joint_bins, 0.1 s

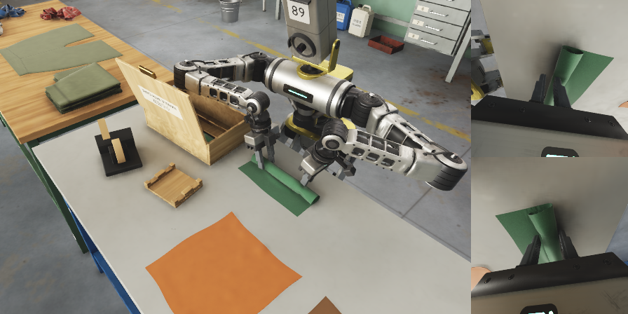R joints 99 21 -90 120 94 -74 17, 310 33 22, 3 26 -96, -99 11 0, 37. L joints 87 68 -72 133 -73 89 -30, 307 188 40, -4 -26 -96, 99 -12 -1, 16. Torso joints 229. Base. Camera 1009 524 780, -56 -51 -66, -67 74 0

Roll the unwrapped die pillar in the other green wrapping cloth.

128 128 129 128 129 128 128 97 128 128 128 128 128 128 128 38 128 128 128 128
